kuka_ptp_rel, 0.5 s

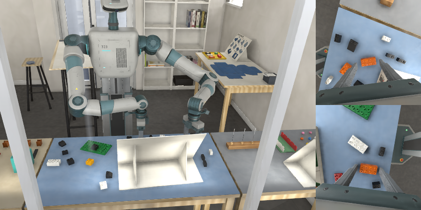R joints 57 -1 -94 98 -123 91 16, 400 142 21, 0 0 -100, -100 9 0, 84. L joints 30 58 -42 106 62 -90 151, 508 424 51, 0 0 -100, 90 44 0, 84. Torso joints 809. Base. Camera 1714 17 934, -88 15 -45, 15 99 3

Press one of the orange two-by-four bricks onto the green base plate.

R: PTP_REL {A1 -0.05, A2 -0.02, A3 -0.06, A4 -0.26, A5 0.06, A6 -0.08, A7 -0.17}
R: GRIP(43.7)
